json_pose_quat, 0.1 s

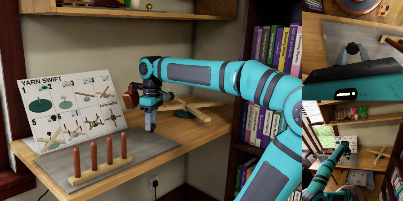R 396 -11 105, 0 1 -100, -35 94 1, 36. Camera -299 657 481, 69 -67 -28, -69 -72 2
{"arm": {"position": [0.396, -0.011, 0.105], "rotation": [0.002, -0.178, 0.984, 0.005], "gripper": 0.036}}

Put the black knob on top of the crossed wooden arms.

{"arm": {"position": [0.427, -0.085, 0.138], "rotation": [0.000, -0.305, 0.952, -0.001], "gripper": 0.000}}
